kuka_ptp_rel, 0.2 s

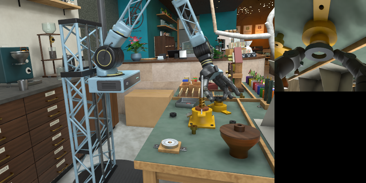R joints 5 32 20 124 -76 39 46, 654 -2 71, 29 -41 -87, 84 54 3, 52, tips 0 -41 175, 30 98 176, 0 34 177, -30 95 177. Torso joints 480. Camera 544 -1109 349, -28 94 -21, 96 27 -6

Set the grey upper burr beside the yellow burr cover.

PTP_REL {A1 -0.46, A2 0.83, A3 -0.55, A4 0.08, A5 -1.25, A6 -0.33, A7 1.44}
GRIP(36.9)
